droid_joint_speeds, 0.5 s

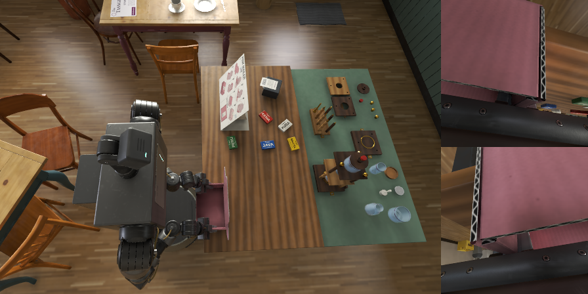R joints -15 17 -51 113 54 -51 -1, 340 -167 821, 62 -1 -79, 1 100 0, 9. L joints -18 0 -48 106 58 -44 -17, 332 78 820, 61 -1 -79, 1 100 0, 9. Torso joints 893. Base. Camera 308 -255 2249, 6 38 -92, 100 -6 4

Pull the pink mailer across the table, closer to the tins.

[0.27, -0.08, 0.13, -0.21, -0.30, -0.17, 0.19, 1.00, 0.26, -0.03, 0.17, -0.15, -0.20, -0.20, 0.10, 1.00, 0.000, 0.000, 0.000, 0.000]
